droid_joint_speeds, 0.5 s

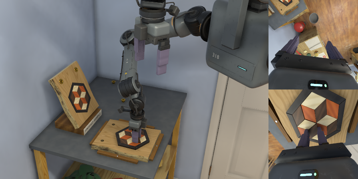R joints 52 53 -89 108 -66 -30 11, 339 -259 894, 0 0 -100, -80 -60 0, 30. L joints 146 -5 -139 64 -79 71 139, 530 72 1472, 0 0 -100, 0 100 0, 94. Torso joints 745. Base. Camera 1003 701 1839, -48 -72 -50, -84 55 2

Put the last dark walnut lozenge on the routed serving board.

[0.00, 0.00, 0.00, 0.00, 0.00, 0.00, 0.00, 0.52, 0.00, 0.00, 0.00, 0.00, 0.00, 0.00, 0.00, 0.00, 0.000, 0.000, 0.000, 0.000]
